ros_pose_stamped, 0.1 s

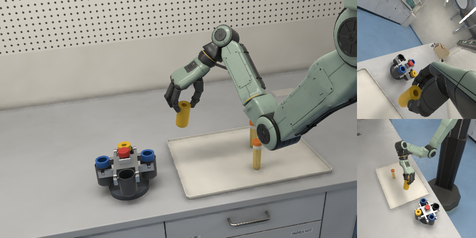R 665 -146 1154, 27 -8 -96, 48 87 6, 37, tips 20 27 149, 31 82 150, 8 83 150, -13 52 68. Base. Camera -63 707 1686, 59 -66 -46, -77 -63 -7
pose: {position: {x: 0.6647, y: -0.1462, z: 1.1544}, orientation: {x: 0.252, y: 0.957, z: -0.004, w: 0.143}}
gripper: {position: 0.0369}
thumb: {thumb_x: 0.0201, thumb_y: 0.0269, thumb_z: 0.1485}
index: {index_x: 0.0309, index_y: 0.0824, index_z: 0.1500}
middle: {middle_x: 0.0082, middle_y: 0.0835, middle_z: 0.1498}
ring: {ring_x: -0.0133, ring_y: 0.0517, ring_z: 0.0679}
base: {forward: 0.0000, left: 0.0000, turn_left: 0.000}

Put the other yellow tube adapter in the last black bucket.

pose: {position: {x: 0.6848, y: -0.0978, z: 1.1563}, orientation: {x: 0.180, y: 0.973, z: 0.003, w: 0.146}}
gripper: {position: 0.0221}
thumb: {thumb_x: 0.0224, thumb_y: 0.0468, thumb_z: 0.1436}
index: {index_x: 0.0294, index_y: 0.0713, index_z: 0.1471}
middle: {middle_x: 0.0079, middle_y: 0.0746, middle_z: 0.1468}
ring: {ring_x: -0.0133, ring_y: 0.0518, ring_z: 0.0679}
